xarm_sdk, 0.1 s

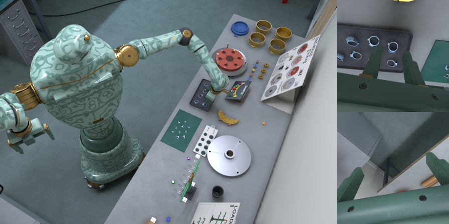R 321 -258 449, 0 0 -100, 0 100 0, 110. L 299 616 74, -13 -5 -99, 44 -90 -1, 35. Base. Camera 969 -59 1454, -45 26 -86, 50 87 1
right.set_servo_cartesian([320.7, -258.2, 449.2, 180.0, 0.0, 180.0])
right.set_gripper_position(850)
left.set_servo_cartesian([299.1, 615.9, 73.8, -179.5, 8.1, 25.9])
left.set_gripper_position(269)
base.move(0.0, 0.0, 0.0)

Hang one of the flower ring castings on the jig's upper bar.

right.set_servo_cartesian([320.8, -258.3, 449.1, 180.0, 0.0, 180.0])
left.set_servo_cartesian([295.9, 612.4, 64.4, -179.5, 8.1, 25.4])
base.move(0.1, -0.3, 0.0)
